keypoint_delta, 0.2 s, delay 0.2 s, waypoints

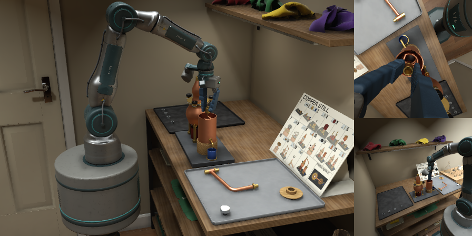R 112 601 1671, -1 100 1, -85 -2 53, 20. Base. Camera 825, -1 36 93, 100 2 0

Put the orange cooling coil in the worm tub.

R498500501497500503511501493 B500501500
